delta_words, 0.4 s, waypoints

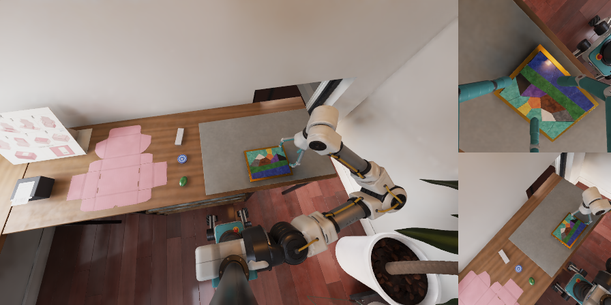R 302 704 292, 0 100 0, -92 0 -40, 79, tips 0 -46 199, 40 23 199, -40 23 199. Base. Camera 1725, 0 92 40, 100 1 0

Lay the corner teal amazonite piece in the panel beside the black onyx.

done
